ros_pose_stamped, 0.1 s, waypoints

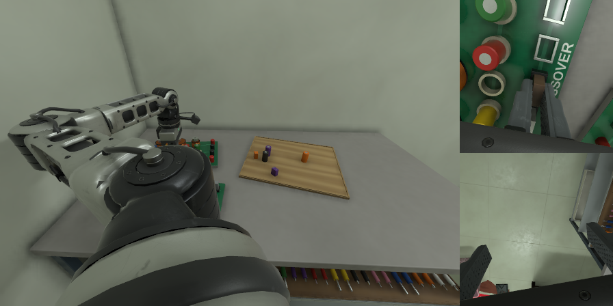R 353 -196 374, 0 0 -100, 0 100 0, 110. L 49 660 41, 0 0 -100, -26 -97 0, 11. Base. Head 72 33. Camera 67 84 409, 26 79 -55, 95 -31 0
right_pose: {position: {x: 0.3525, y: -0.1964, z: 0.3741}, orientation: {x: 0.000, y: 1.000, z: 0.000, w: 0.000}}
right_gripper: {position: 0.1100}
left_pose: {position: {x: 0.0489, y: 0.6602, z: 0.0412}, orientation: {x: -0.991, y: 0.131, z: 0.001, w: 0.002}}
left_gripper: {position: 0.0109}
base: {forward: 0.0000, left: 0.0000, turn_left: 0.000}
head: {pan: 1.256, tilt: 0.582}

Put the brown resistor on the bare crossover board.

right_pose: {position: {x: 0.3531, y: -0.1966, z: 0.3744}, orientation: {x: 0.000, y: 1.000, z: 0.000, w: 0.000}}
left_pose: {position: {x: 0.0490, y: 0.6605, z: 0.0406}, orientation: {x: -0.992, y: 0.127, z: 0.001, w: 0.002}}
left_gripper: {position: 0.0239}
head: {pan: 1.245, tilt: 0.584}
